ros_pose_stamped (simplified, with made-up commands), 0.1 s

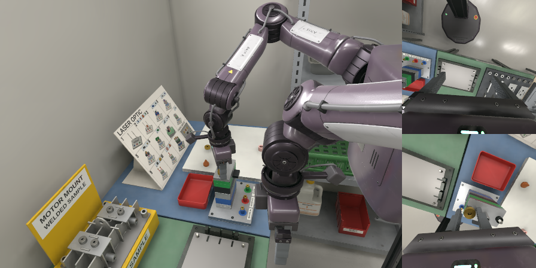R 460 -186 171, 0 0 -100, 27 -96 0, 35. L 323 132 303, 0 0 -100, 0 100 0, 110. Base. Camera 387 491 782, 15 -82 -56, -99 -12 -9
right_pose: {position: {x: 0.4598, y: -0.1859, z: 0.1710}, orientation: {x: 0.991, y: 0.135, z: 0.000, w: 0.002}}
right_gripper: {position: 0.0351}
left_pose: {position: {x: 0.3229, y: 0.1315, z: 0.3027}, orientation: {x: 0.000, y: -1.000, z: -0.001, w: 0.001}}
left_gripper: {position: 0.1100}
base: {forward: 0.0000, left: 0.0000, turn_left: 0.000}

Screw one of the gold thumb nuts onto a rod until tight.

right_pose: {position: {x: 0.4601, y: -0.1855, z: 0.1713}, orientation: {x: 0.932, y: 0.362, z: 0.000, w: 0.001}}
left_pose: {position: {x: 0.3232, y: 0.1315, z: 0.3029}, orientation: {x: 0.000, y: -1.000, z: -0.001, w: 0.001}}
base: {forward: -0.0001, left: -0.0001, turn_left: 0.000}
